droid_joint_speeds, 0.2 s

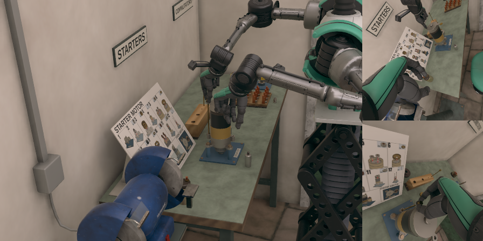R joints 94 10 -104 92 67 -103 136, 458 -5 242, 1 1 -100, 59 -81 0, 0, tips 14 35 124, 16 56 125, 6 45 63, -10 43 56, -22 42 51. L joints 102 120 -91 130 116 -72 -41, 273 371 343, 0 -1 -100, -64 77 -1, 24, tips 15 -27 124, 23 -67 125, 6 -66 125, -10 -41 66, -21 -39 60. Torso joints 395. Base. Camera 5 1592 956, 30 -85 -44, -95 -31 -5

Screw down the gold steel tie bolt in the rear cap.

[-0.04, -0.33, 0.05, -0.66, 0.53, -0.38, 0.81, 1.00, 0.000, 0.000, 0.000, 0.000, 0.000, 0.000, 0.000, 0.000, 0.000, 0.000, 0.000, 0.000, 0.000, 0.000, 0.000, 0.01, -0.01, 0.03, -0.01, 0.02, -0.03, 0.01, 0.74, 0.000, 0.000, 0.000, 0.000, 0.000, 0.000, 0.000, 0.000, 0.000, 0.000, 0.000, 0.000, 0.000, 0.000, 0.000, -0.011, 0.000, 0.000, 0.00]
